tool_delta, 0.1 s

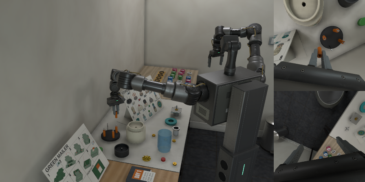R 632 710 2066, 0 100 0, -89 0 -45, 110. L -147 931 1665, 1 100 0, -88 1 -48, 14. Base. Camera 1092, 0 42 91, 100 0 0

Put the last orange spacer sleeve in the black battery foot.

R500500500 L490551506499500500486 B500500500
